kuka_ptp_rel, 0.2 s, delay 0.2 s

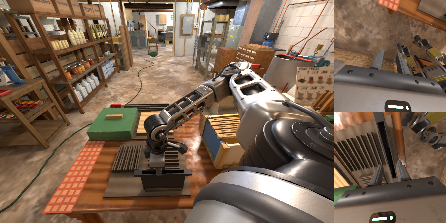R joints 92 62 -119 131 -107 70 26, 308 -231 189, 0 0 -100, -71 70 0, 38. L joints 96 50 -92 112 -85 91 23, 410 191 329, 0 0 -100, -63 -77 0, 34. Torso joints 467. Base. Head -46 36. Camera 101 -63 645, 57 -58 -58, -72 -70 0

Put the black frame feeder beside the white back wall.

; hold
